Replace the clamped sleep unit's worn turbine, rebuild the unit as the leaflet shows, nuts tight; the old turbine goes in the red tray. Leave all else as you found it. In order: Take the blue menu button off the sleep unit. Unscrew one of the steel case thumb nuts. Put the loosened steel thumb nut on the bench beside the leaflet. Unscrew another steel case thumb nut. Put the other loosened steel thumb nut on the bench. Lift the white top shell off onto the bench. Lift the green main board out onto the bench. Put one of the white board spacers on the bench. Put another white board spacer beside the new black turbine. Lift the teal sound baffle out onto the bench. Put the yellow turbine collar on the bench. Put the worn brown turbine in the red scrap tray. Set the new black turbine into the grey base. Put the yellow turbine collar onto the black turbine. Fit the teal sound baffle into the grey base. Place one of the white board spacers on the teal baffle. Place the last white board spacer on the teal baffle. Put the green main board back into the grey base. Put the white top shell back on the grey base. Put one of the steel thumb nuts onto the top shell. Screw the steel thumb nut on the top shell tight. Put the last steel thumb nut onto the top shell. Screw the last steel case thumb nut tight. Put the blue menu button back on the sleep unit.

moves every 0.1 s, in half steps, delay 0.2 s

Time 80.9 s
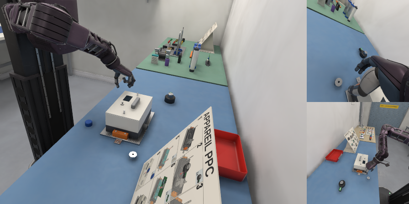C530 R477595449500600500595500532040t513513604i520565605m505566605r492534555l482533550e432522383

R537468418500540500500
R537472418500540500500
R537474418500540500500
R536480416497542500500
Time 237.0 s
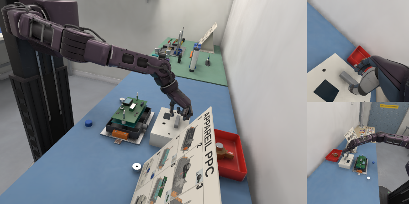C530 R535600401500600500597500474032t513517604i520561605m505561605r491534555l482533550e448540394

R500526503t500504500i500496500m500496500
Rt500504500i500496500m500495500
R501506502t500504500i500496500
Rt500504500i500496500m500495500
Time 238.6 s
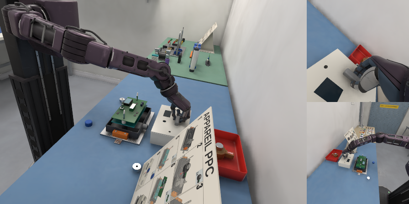C530 R535598400501600500597499474011t512525604i520548605m505548605r491534553l482533548e448538393

R492416503r500500498l500500498
R473432508
R448448518t503522492r500500498l500500498
R420460525e448450447
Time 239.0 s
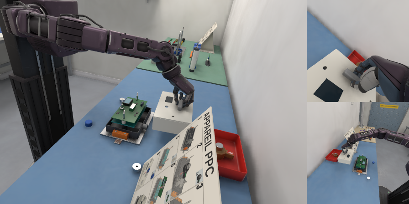C530 R533581401501600500597499475011t512525604i520548605m507548605r491534551l482533546e445529390

R401466529
R392472531r500501498l500501499
R389478531
R391484532
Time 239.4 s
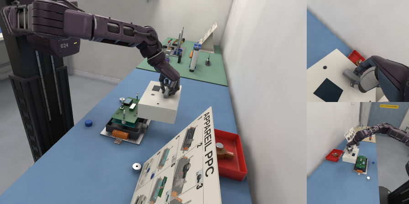C530 R516574406501600499597499474011t513525605i520548605m507548605r492534549l482533544e434520379

R397492530e450482468
R420502525e463488478
R445510518r500501499l500501499
R470510511
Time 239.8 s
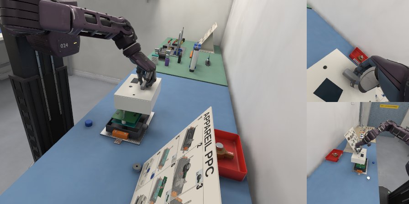C530 R496573411501600499597498474011t513525605i520548605m507548605r492534548l482534544e423517372

R487506505
hold
R498500504
hold
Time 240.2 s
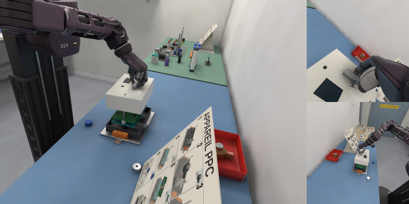C530 R493574412501600500597499474011t513525605i520548605m507548605r492535547l482535543e422517371

R498498504
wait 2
R503514500498504504500
R504530499498508507500
R503542500498506507500
R501544502
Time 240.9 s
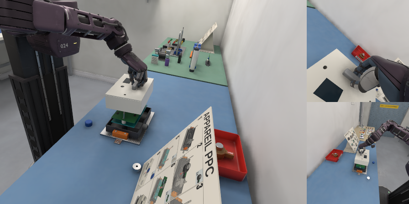C530 R493576412499600499596501473011t513525605i520548605m507548605r492535547l482535543e424518372

R500530503
R500514503
Rt504522492r500501500
R498500504
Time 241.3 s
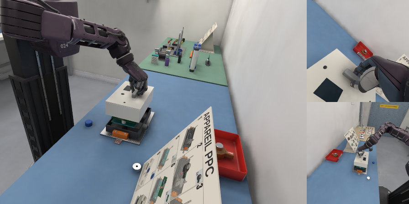C530 R493583412497600499596503471011t513525605i520548605m507548605r492535547l482535543e425522372

hold
hold
hold
R498504501
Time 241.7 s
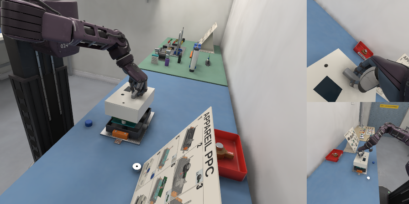C530 R493584412497600499596503471011t515524605i520548606m507547605r492536547l482535543e425522372

R498510501500498500500
R500510500
R501504502
R501500504
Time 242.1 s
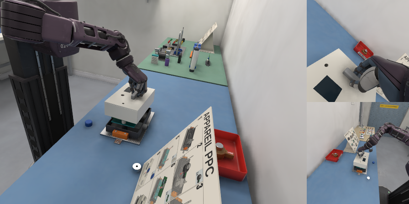C530 R493585412497600499596503472011t515524605i520548606m507547605r492536547l482535543e425523372

R499502506
hold
R497502505t501522492m498490495
R497502502
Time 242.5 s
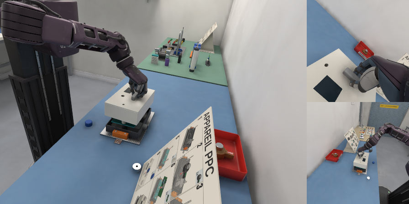C530 R493586412497600499596503472011t515525605i520548606m507548605r492536547l482535543e426524372

R496504501
R499504498
hold
R501502502e501494502
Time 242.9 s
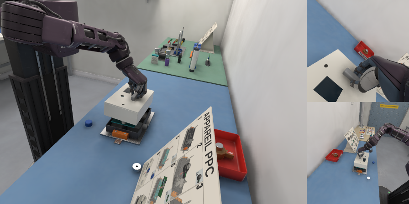C530 R493586412497600499596503472011t514525605i520548606m506548605r492536547l482535543e425524372

R501504502
R500504503
hold
hold
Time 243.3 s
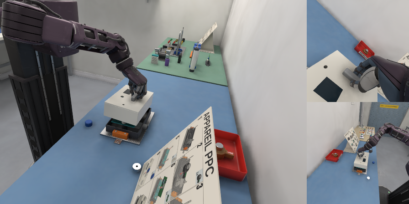C530 R493587412497600499596503472011t514525605i520548606m506548605r492536547l482535543e426523372

hold
R500492500
R500482500
R501476502
